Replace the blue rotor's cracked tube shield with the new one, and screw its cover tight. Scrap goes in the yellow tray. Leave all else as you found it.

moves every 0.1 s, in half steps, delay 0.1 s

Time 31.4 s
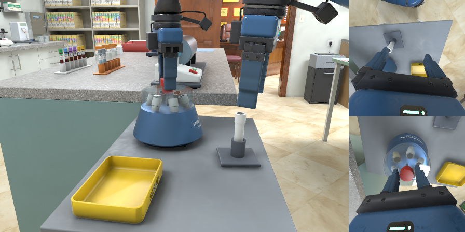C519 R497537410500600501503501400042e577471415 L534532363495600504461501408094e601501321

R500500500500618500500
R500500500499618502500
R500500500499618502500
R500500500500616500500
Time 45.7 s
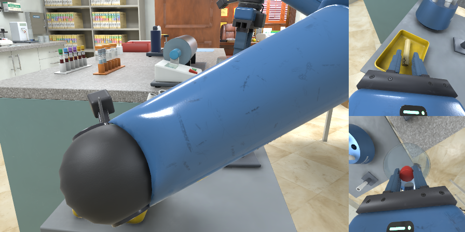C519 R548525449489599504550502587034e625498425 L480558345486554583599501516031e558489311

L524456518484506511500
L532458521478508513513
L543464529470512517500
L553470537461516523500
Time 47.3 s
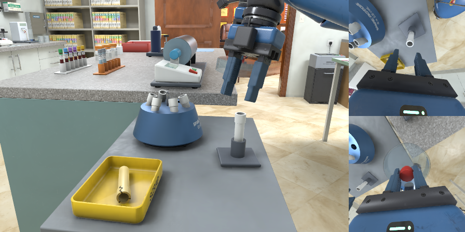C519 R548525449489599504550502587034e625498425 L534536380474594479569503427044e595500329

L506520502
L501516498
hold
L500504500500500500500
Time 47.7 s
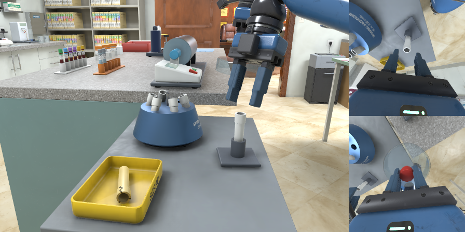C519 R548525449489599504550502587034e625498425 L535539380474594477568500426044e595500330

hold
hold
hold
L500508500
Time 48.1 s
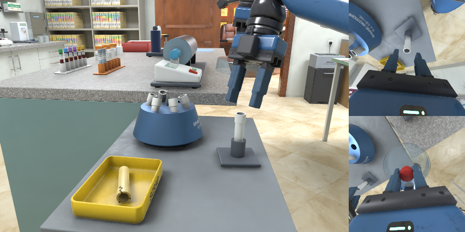C519 R548525449489599504550502587034e625498425 L535539380474594477568500426044e595500330

L500520500
L500536500
L502544501
L502536501
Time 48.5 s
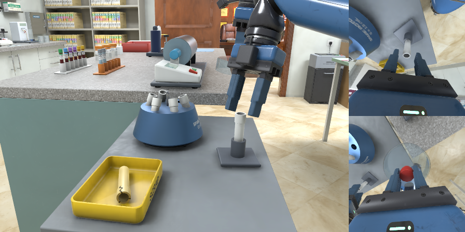C519 R548525449489599504550502587034e625498425 L535547380474594477568500426044e596500329

L499522502
L499510502
L500502500
hold
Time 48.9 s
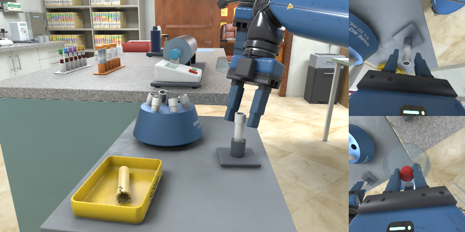C519 R548525449489599504550502587034e625498425 L535550380474594477568500426044e596500329

L500500500500500500460
L500500500500500500460
L500498500500500500460
L500498500500500500463
hold
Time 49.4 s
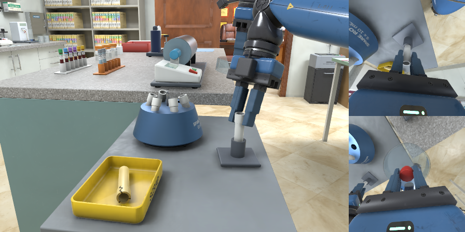C519 R548525449489599504550502587034e625498425 L534550380474594477568500426021e596500329

hold
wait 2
L501488498
L501472498
L500452500
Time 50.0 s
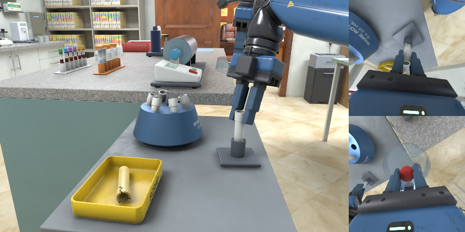C519 R548525449489599504550502587034e625498425 L535547380474594477568500426021e596500329

L496436505
L482430521506496495500
L463432540512494491500
L451436549518494493500
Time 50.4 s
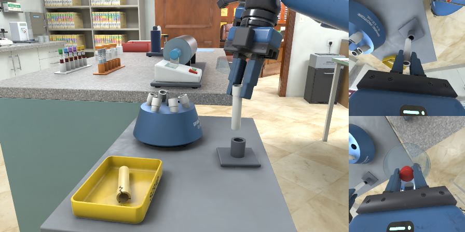C519 R549525449489599504550502587034e625498425 L530532385478596481569502428021e590498335

L448442553522494497500
L441452559521494495500
L437466565516494489500
L430480575510494480500
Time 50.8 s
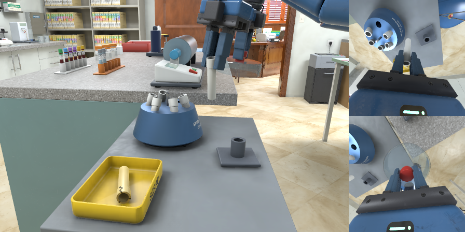C519 R548525449489599504550502587034e625498425 L517522398484599494573508432021e577493347

L425490581505494476500
L431498573506494482500
L445508557508494489500
L467520531508496496500
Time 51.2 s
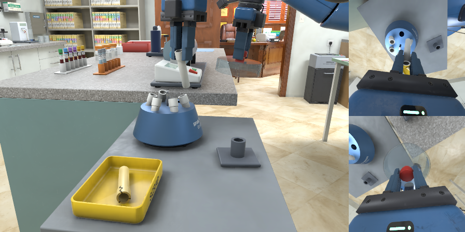C519 R548525449489599504550502587034e625498425 L502522413499600498577499436021e560479360

L488530509506498499500
L500536497
L501534496
L500526497
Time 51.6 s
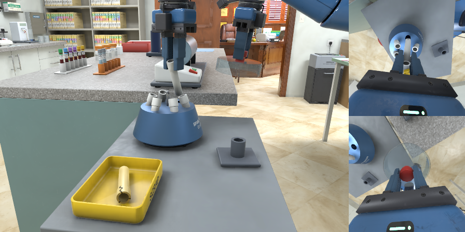C519 R549525449489599504550502587034e625498425 L501529414499600500577501436021e559479360

L498516499
L500508500
hold
hold
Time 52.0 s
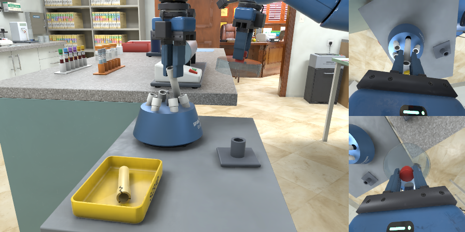C519 R548525449489599504550502587034e625498425 L500531414499600500577501436021e559479360

L501498498
hold
hold
L502504501
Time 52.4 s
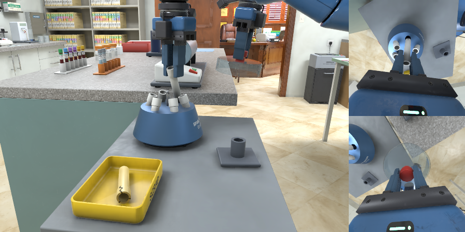C519 R548525449489599504550502587034e625498425 L501531414499600500577501436021e559479360

L503510502
L505514504
L505522506
L510538510
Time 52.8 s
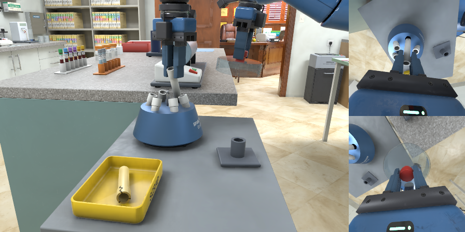C519 R549524449489599504550502587034e625498425 L501532415499600500577501437021e559479360

L510554513
L510550513
L512544511
L510536510
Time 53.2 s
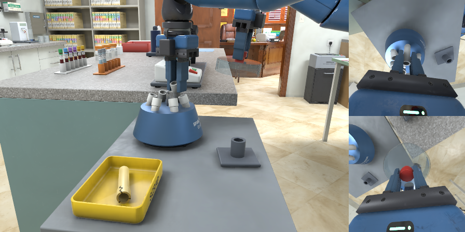C519 R548525450489599504550502587034e625498425 L503543418500600500577500436021e560479361

L508528506500500500500
L505518504
L503510502
L503506500
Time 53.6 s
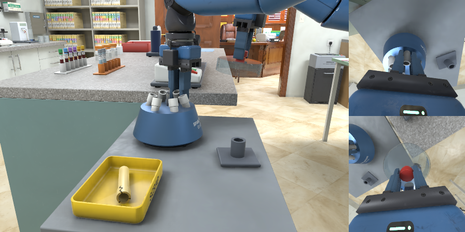C519 R548525449489599504550502587034e625498425 L504547419499600500577501436021e560478363

hold
L501502498
hold
L501502498500500500510
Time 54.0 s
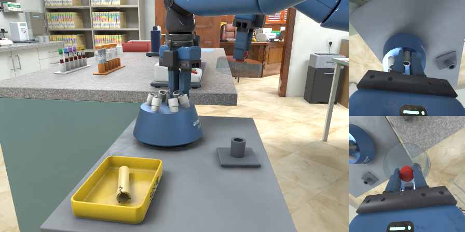C519 R548525449489599504550502587034e625498425 L504547419499600500577500436021e560478363

hold
hold
hold
L500496500
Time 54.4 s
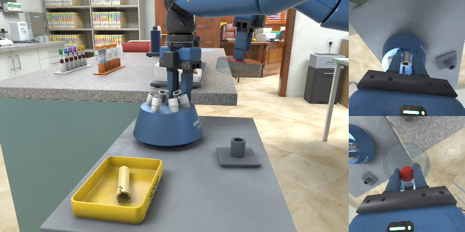C519 R548525449489599504550502587034e625498425 L504548419499600500577500436031e560478363

L500484500
L500472500
L498454496
R498498499 L492442487500498500500
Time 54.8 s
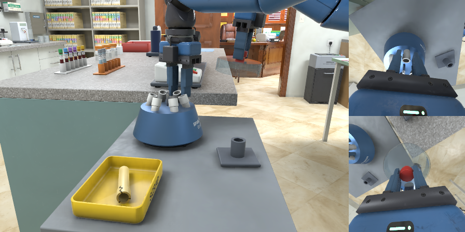C519 R548525449489599504550502587034e625498425 L504542419499600500577501436031e561479362

R487498488500498500500 L468458459500490500500
R469500475500494497500 L444482431500482500500
R444500458501488496500 L433492416500478497500
R423498443501484496500 L430492413500478497500
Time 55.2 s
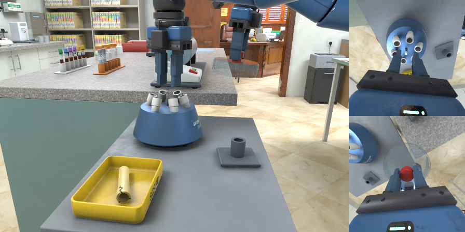C519 R542525444491599504546501589034e619497425 L494536406500600500584500446031e557480356

R413498436499484494500 L430492413500478500500
R413498433499484494500 L432494414499478502500
R414498434498482496500 L433492416499478502500
R416498435498482496500 L433490416500478500500
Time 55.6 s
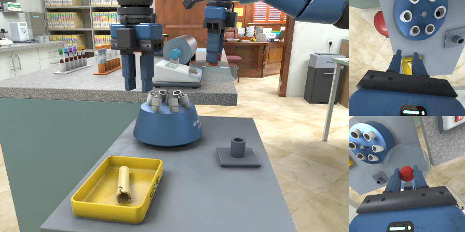C519 R522525429495600503534499594034e602490422 L479534387500600500592500461031e549478349

R416498435498482496500 L432490414500478500500
R413498436498482496500 L432492414500480500500
R415498437498482496500 L434494418499480502500
R423500443500484497500 L439494425499480502500
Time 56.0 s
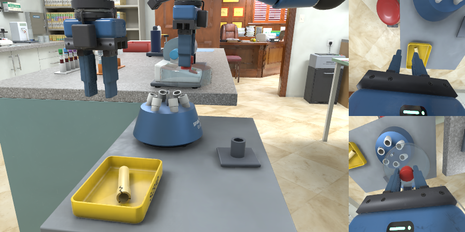C519 R504525415499600501521499598034e583478417 L464533368500600500597500476031e539471342

R452510464498490499500 L455494444500486500500
R482518487 L473494465500492500500
R498516499 L491494486499496502500
R503510502
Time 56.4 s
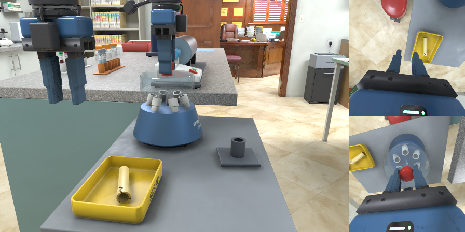C519 R497528410500600500516499599034e577471415 L456532359500600500599500484031e534466338

hold
hold
hold
R498500499
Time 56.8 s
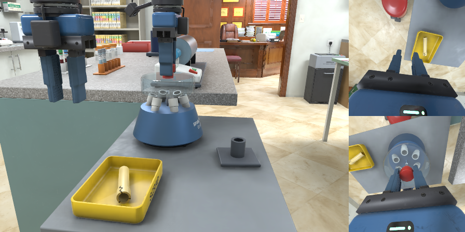C519 R497529410500600500516500599034e577471415 L457532359500600500599500484031e534467338

hold
R502500501
R502508501
R502518501
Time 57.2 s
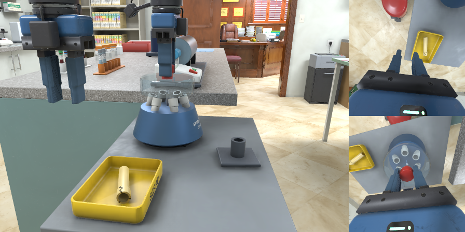C519 R497530410500600500516500599034e577471415 L457532359500600500599500484031e534467338

R500524500
R498528499
R501522498
R501512498
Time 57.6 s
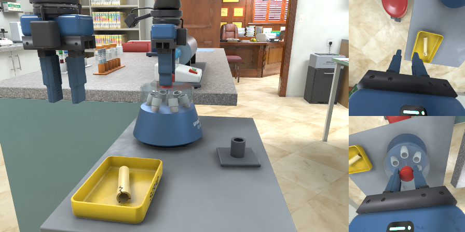C519 R497536410500600500516500599034e577471415 L457532359500600500599500484031e534467338

R500506500
R500502500500508500500
R500500500500550500500
R500500500500594500500
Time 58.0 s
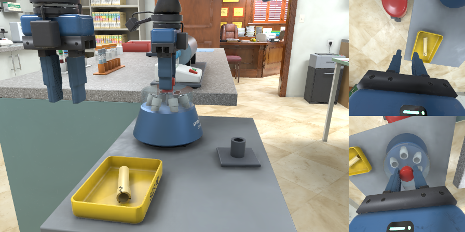C519 R497537410500600500532500595034e576470415 L457532359500600500599500484031e534467338

R500500500502612501500
R500500500502616501500
R498500499500616500500
R498500499499616502500
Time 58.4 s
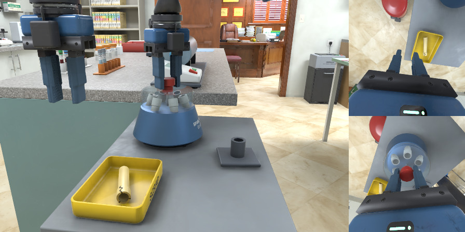C519 R497537410500600501593500536034e576470415 L457532359500600500599500484031e534467338

R498500499499618502500
R498500499500618503500
R498500499500616503500
R498500499500616503500
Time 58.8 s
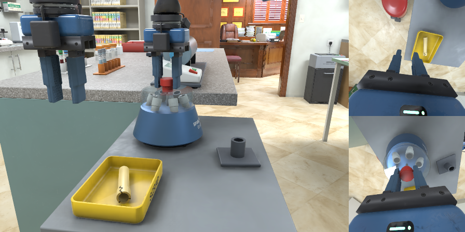C519 R497537410501600500586500449034e576470415 L457532359500600500599500484031e534467338

R498500499500616503500
R498500499500616503500
R498500499500618503500
R500500500502618501500
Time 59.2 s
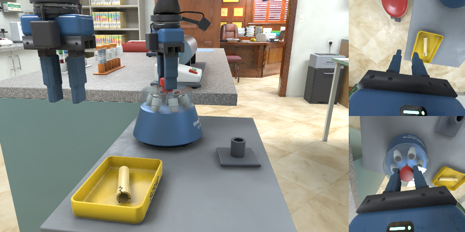C519 R497537410501600500514500401034e576470415 L457532359500600500599500484031e534467338

R500500500502618501500
R500500500502616501500
R500500500502616501500
R500500500502616501500
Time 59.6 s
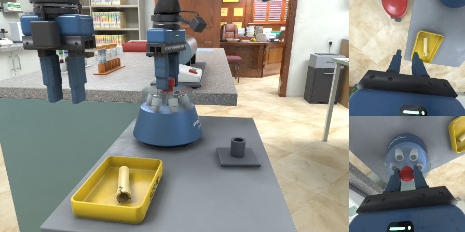C519 R497537410500600500432500427034e576471415 L457532359500600500599500484031e534467338

R500500500502618501500
R500500500502618501500
R500500500500616500500
R500500500500616500500
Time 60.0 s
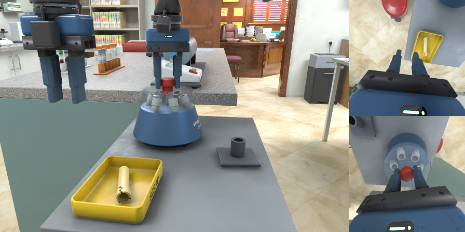C519 R497537410500600501400500508034e576471415 L457532359500600500599500484031e534467338

R500500500500616500500
R500500500500618500500
R500500500499618502500
R500500500500608503500
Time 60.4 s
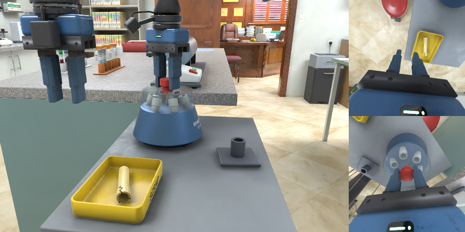C519 R497537410500600500444500583034e576471415 L457532359500600500599500484031e534467338

R500500500502566501500
R500500500500524500500
hold
hold
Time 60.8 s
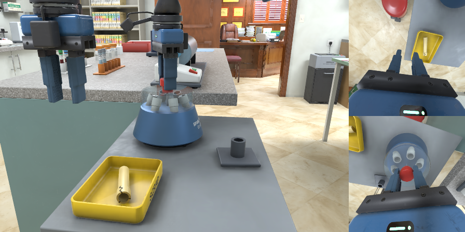C519 R497537410500600500472500596034e576471415 L457532359500600500599500484031e534467338

R500500500500500500510
R500500500500500500508 L500500500
hold
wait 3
R500500500500490500500
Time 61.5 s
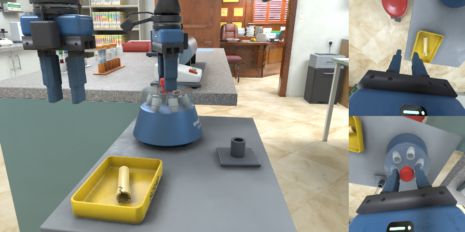C519 R497537410500600500472500596042e576471415 L457532359500600500599500484031e534467338

R500498500500450500500
R500498500500406500500
R500498500500386500500
R500498500500382500500
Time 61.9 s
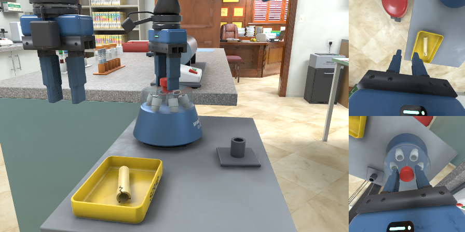C519 R497537410500600500430500571042e576470415 L457532359500600500599500484031e534467338

R500500500500382500500
R503500500500384500500
R503498500500384500500
R500498500501382498500
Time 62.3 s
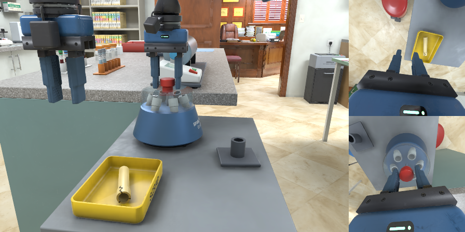C519 R497537410500600500400500490042e577471415 L457532359500600500599500484031e534467338

R500500500501382498500
R500500500500382500500
R500500500500382500500
R500498500500384500500
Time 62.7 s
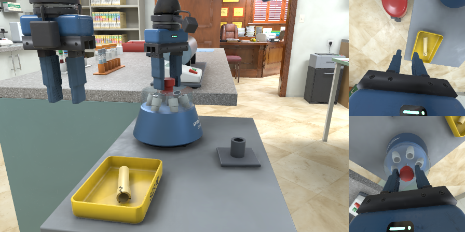C519 R497537410500600500446500416042e576471415 L457532359500600500599500484031e534467338

R501498498501384498500
R501500498501382498500
R500500500500382500500
R500498500500382500500
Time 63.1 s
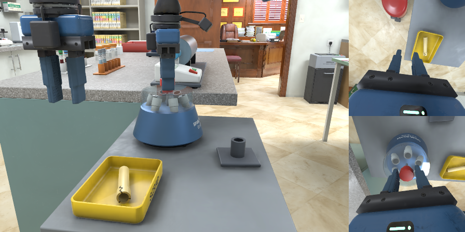C519 R497537410500600501532501405042e576471415 L457532359500600500599500484031e534467338

R502498501500382500500
R502498501501384498500
R503500500501384498500
R501500498500382500500
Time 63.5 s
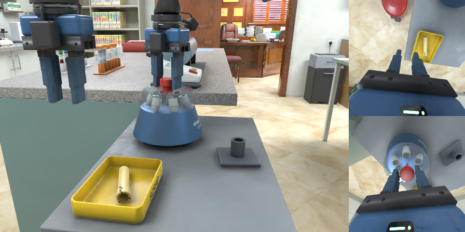C519 R497537410500600501594500466042e576471415 L457532359500600500599500484031e534467338

R500500500500382500500
R500498500500390500460
R500498500500432500460
R500500500500478500460
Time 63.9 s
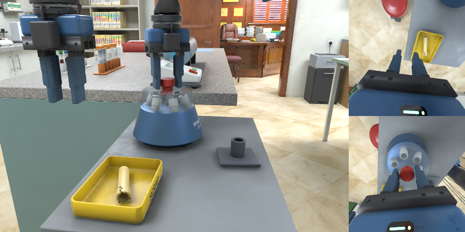C519 R497537410500600500589500546042e576471415 L457532359500600500599500484031e534467338

hold
R500500500500500500490
R500500500500500500490
R500500500500508500490
